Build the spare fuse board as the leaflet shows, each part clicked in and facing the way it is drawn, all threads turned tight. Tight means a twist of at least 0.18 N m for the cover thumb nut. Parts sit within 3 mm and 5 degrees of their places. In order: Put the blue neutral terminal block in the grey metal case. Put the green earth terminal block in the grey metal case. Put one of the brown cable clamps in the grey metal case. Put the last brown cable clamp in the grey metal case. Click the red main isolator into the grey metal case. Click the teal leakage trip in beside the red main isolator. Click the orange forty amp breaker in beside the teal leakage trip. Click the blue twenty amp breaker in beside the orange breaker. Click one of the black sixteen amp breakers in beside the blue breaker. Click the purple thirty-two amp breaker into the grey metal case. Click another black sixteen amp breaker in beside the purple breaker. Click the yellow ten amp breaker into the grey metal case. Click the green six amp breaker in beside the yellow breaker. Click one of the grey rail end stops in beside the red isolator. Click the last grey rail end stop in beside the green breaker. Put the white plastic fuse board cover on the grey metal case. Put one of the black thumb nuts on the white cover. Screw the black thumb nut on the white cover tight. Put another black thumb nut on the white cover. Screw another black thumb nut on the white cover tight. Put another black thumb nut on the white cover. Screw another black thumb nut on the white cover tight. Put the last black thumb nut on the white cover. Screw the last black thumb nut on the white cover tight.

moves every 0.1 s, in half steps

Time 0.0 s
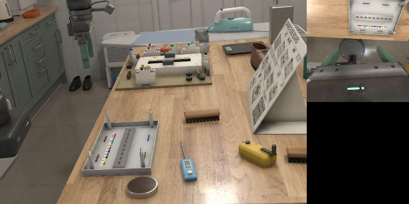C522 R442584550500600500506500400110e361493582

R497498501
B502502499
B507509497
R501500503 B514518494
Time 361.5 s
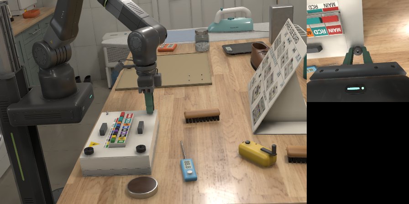C522 R484632556500600500509500600034e439512610

hold
hold
R498498503500494500500
R498498503500458500500
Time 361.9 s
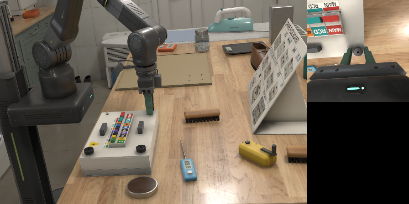C522 R484632556500600500504500600035e440512610

R499498502500418500500
R497498501500398500500
R497498501500394500500
R498498503498394499500
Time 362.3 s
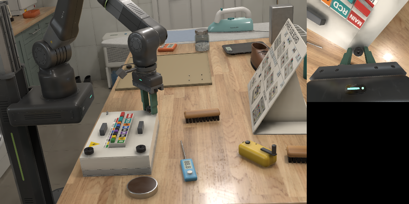C522 R484632556500600500435499576035e440512610

R498498503498394499500
R498498503500394500500
R499498502500396500500
R499498502500396500500
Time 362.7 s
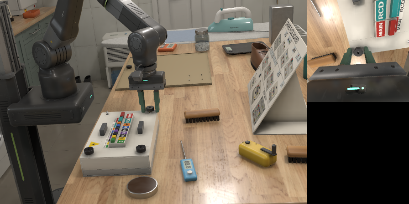C522 R484632556500600500400500508035e440512610

R499498502500394500500
R499498502500394500500
R496498502500394500500
R496498502500396500500
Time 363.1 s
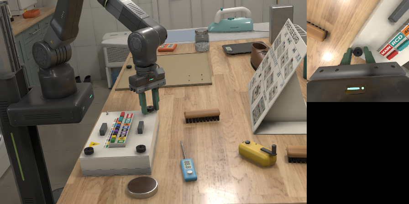C522 R484632556500600500424500435035e440512610

R499498502500396500500
R499498502500394500500
R498498503498394499500
R498498503498394499500
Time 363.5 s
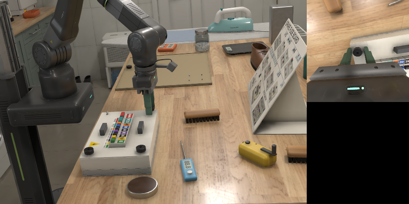C522 R484632556500600500492500400035e440512610

R499498502500394500500
R499498502500396500500
R499498502500396500500
R498498503500394500500
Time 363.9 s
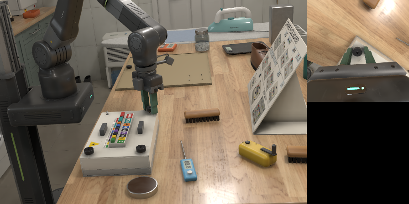C522 R484632556500600500565500424035e440512610

R498498503498394499500
R497498501498394499500
R497498501500394500500
R499498502500396500500
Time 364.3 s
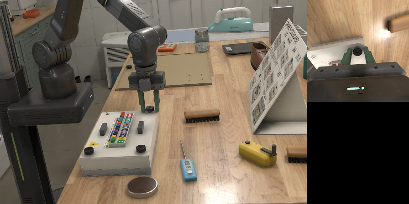C522 R484632556500600500600500492035e440512610

R498498503500396500500
R498498503500394500500
R498498503500402500500
R499498502498438499500
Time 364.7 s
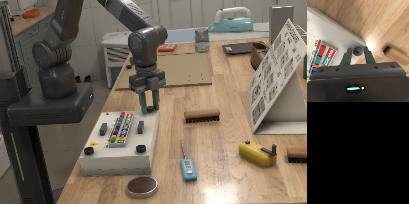C522 R484632556500600500580500560035e440512610

hold
R499498502500496500500
R498498503500500500494
hold
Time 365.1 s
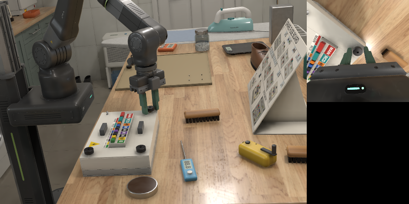C522 R484632556500600500577500564035e440512610

hold
R497498501
R497498501500500500494
hold
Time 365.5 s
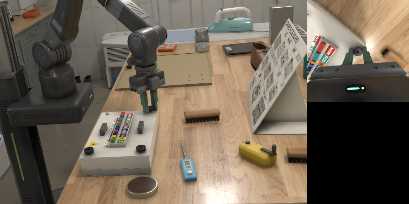C522 R484632556500600500577500564025e440512610

R499498502500500500494
hold
R499498502500508500500
R499498502500544500500
R499498502500582500500
R499498502500602500500
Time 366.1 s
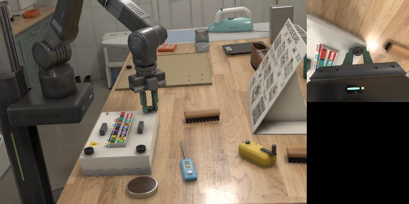C522 R484632556500600500593500536025e440512610

R499498502500606500500
R499498502500606500500
R499498502498604499500
R499498502498604499500
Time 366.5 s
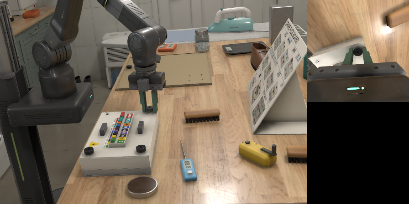C522 R484632556500600500592500460025e440512610

R501498503500606500500
R501498503500606500500
R502498501498606499500
R502498501498606499500
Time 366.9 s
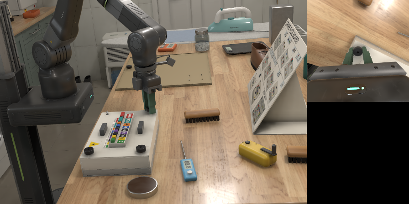C522 R484632556499600500536500407025e440512610

R502498501500606500500
R502498501498604499500
R502498501498604499500
R502498501499606497500
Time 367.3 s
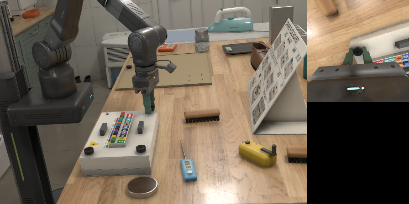C522 R484632556499600500460500408025e440512610

R500498500498606499500
R500498500498606499500
R501498498498606499500
R501498498498606499500
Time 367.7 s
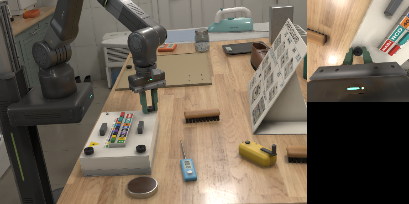C522 R484632557499600500407500463025e440512610

R500498500498606499500
R500498500500606500500
R500496500500604500500
R498496499498604499500
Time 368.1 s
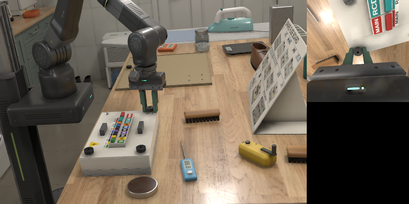C522 R484632557500600501408499540025e440512610

R498496499498606499500
R498496499500606500500
R498496499500606500500
R498496499499606502500
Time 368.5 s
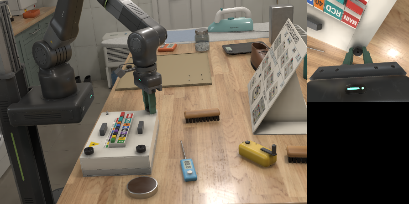C522 R484632556500600501463499593025e440512610

R497496501499598502500
R497496501500562500500
hold
hold
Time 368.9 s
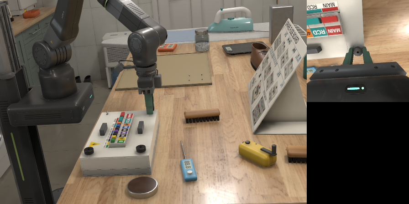C522 R484632556500600501510499600025e440512610

hold
R497496501500500500510
hold
hold
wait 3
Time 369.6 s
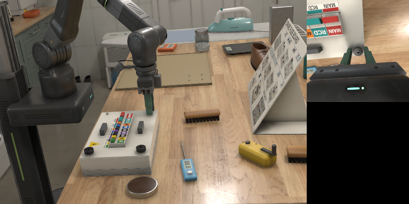C522 R484632556500600500510500599035e440512610

R499500502500476500500
R499500502500434500500
R498498503498406499500
R498498503498396499500
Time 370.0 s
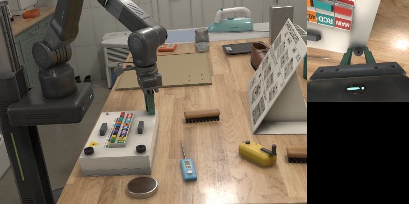C522 R484632556500600500469500595035e440512610

R498498503500394500500
R499498502500394500500
R499498502500394500500
R498498503500396500500
